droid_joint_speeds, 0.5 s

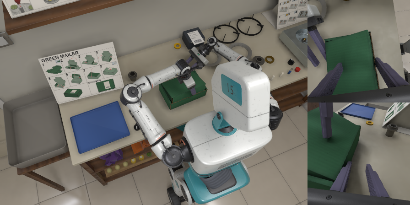R joints 76 25 -78 43 -47 81 -90, 581 -70 45, -15 81 -57, 98 19 0, 39. L joints 111 18 -104 99 -72 62 -10, 438 -47 109, 8 -31 -95, -100 -6 -7, 91. Torso joints 328. Base. Camera -202 395 1280, 46 -16 -87, -36 -93 -2

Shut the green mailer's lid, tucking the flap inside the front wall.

[0.00, 0.01, 0.00, 0.02, 0.00, -0.01, 0.01, 0.69, -0.13, -0.01, 0.03, -0.14, 0.16, 0.08, -0.12, 0.24, 0.000, 0.000, 0.000, 0.000]
